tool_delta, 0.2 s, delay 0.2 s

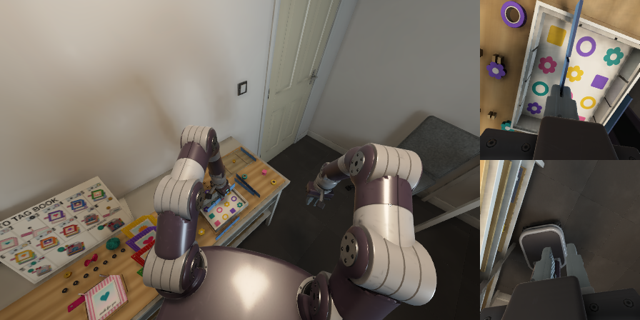R 331 690 359, 0 100 0, 98 0 -21, 20. L -101 791 448, 0 100 1, 76 0 -65, 2. Base. Camera 1711, 0 74 67, 100 0 0

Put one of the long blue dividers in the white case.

R500500500500500500500 L483496501501499515498
